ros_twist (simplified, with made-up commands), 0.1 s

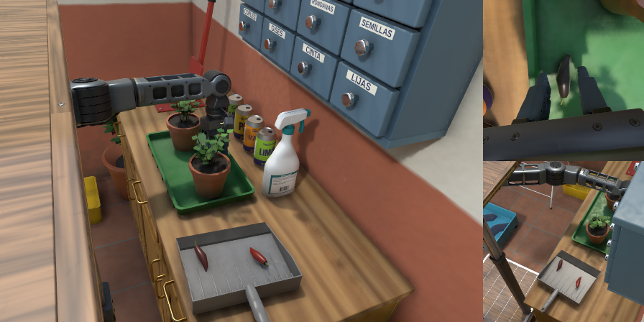R 590 -662 48, -16 0 -99, -21 98 4, 38. Camera -292 -302 698, 73 -37 -58, -40 -91 7

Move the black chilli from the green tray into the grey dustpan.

twist: {linear: {x: -0.001, y: 0.000, z: -0.064}, angular: {x: 0.00, y: 0.00, z: 0.00}}
gripper: {position: 0.038}
